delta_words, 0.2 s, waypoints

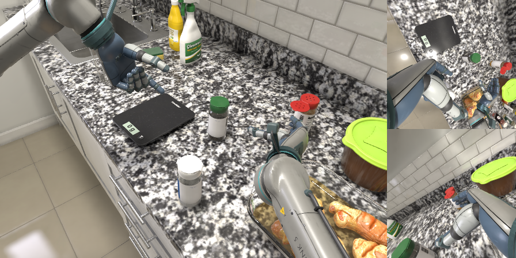R 200 449 508, -29 34 89, 95 1 31, 93, tips 15 -10 122, 21 103 119, 4 105 123, -13 105 119, -28 102 98. L -69 318 497, 85 38 -35, 20 -87 -45, 55, tips 15 10 122, 21 -92 122, 5 -29 74, -7 -26 69, -18 -29 65. Camera 579, 0 67 74, 100 0 0

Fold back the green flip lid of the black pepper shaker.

R left 45 down 7 away 24 tipnear 2 ccw 12t500500500i501501500m500500500r500500500l500500500 L away 1 close 1t500500500i500501500m500500500r499500501l501500500
